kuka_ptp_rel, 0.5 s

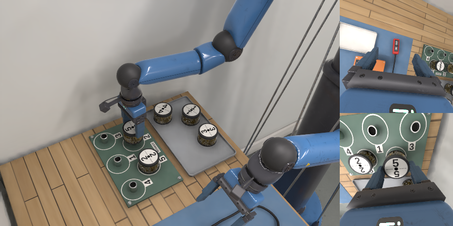R joints 6 16 76 0 -92 165, 530 -263 893, 0 0 -100, 16 -99 0, 68. L joints -6 -9 117 0 -73 -167, 502 173 998, 58 -6 -81, 9 -99 14, 94. Torso joints 817. Base. Camera 811 471 1792, -34 -59 -73, -88 47 3

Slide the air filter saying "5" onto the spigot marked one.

R: PTP_REL {A1 -4.02, A2 6.49, A3 -3.81, A4 -0.05, A5 -2.54, A6 0.16}
R: GRIP(60.0)
L: PTP_REL {A1 0.06, A2 0.07, A3 -0.11, A4 0.05, A5 0.01, A6 -0.06}
